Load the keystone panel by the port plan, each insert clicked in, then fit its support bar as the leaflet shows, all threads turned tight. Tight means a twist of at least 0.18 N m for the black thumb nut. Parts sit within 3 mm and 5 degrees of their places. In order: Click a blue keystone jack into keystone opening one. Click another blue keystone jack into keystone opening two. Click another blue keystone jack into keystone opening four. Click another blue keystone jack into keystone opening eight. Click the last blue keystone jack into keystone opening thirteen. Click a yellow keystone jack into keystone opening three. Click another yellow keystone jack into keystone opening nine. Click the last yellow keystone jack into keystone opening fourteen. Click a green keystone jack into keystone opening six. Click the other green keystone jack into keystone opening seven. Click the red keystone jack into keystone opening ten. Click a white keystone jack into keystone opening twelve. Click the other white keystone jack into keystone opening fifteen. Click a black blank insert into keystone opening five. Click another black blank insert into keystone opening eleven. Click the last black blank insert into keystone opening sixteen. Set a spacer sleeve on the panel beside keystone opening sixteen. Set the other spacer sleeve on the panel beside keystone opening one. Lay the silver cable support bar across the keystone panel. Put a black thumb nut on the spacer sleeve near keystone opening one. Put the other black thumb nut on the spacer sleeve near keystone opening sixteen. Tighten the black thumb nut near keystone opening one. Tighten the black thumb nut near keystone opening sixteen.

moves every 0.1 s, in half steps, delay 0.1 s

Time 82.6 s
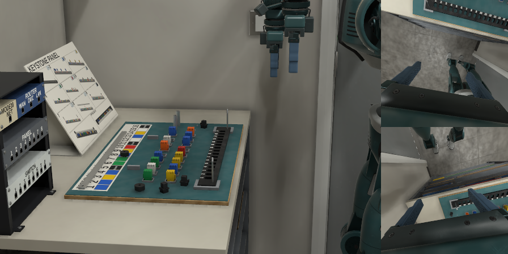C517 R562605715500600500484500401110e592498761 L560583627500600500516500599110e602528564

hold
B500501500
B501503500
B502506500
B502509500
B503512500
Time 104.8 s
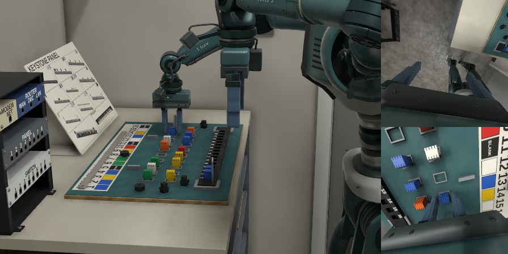C517 R482648706500600500401500514023e549560703 L517583520500600500514500599110e560528458

hold
hold
R500492500
R500478500
R505460488500514500500e509470510
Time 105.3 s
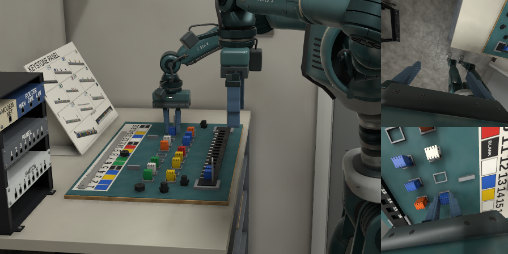C517 R482647706500600500401500514021e550559703 L517583520500600500514500599110e560528458

R512448467500538500500e519458513
R520454443500564500500e521456512
R526472429500584500500
R528490422499594498500
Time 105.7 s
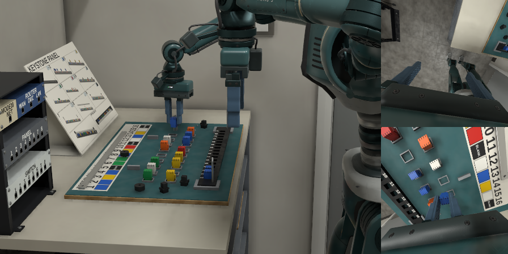C517 R485637697500600500412500547021e554550706 L517583520500600500514500599110e560528458

R530500421499598498500
R529504419500598500500
R530506417500600500500e491486492
R530510417498602501500e483484486
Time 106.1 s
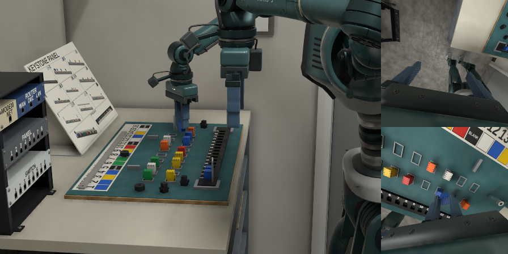C517 R491637680500600500465500594021e553547705 L517583520500600500514500599110e560528458

R529512419499602498500e484498488
R529512419499600498500e484514490
R529512419500598500500e485524492
R529510419500598500500e482524489
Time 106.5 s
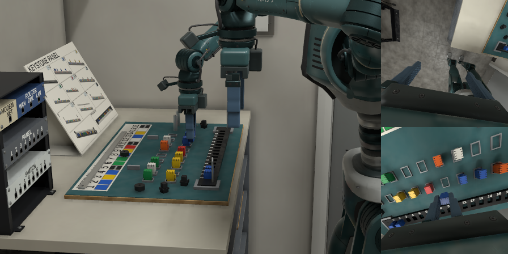C517 R498640662500600500537500593021e549549703 L517583520500600500514500599110e560528458

R529510419499600498500e479530486
R528512418499602498500e472526479
R530510417500604500500
R529508419500600500500
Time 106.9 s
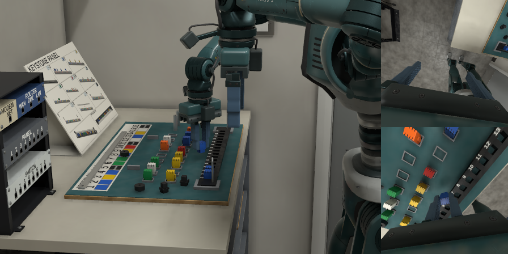C517 R504642645500600500590500543021e544554698 L517583520500600500514500599110e560528458

R524506431500584500500
R518502450500564500500
R510502474499536498500
hold
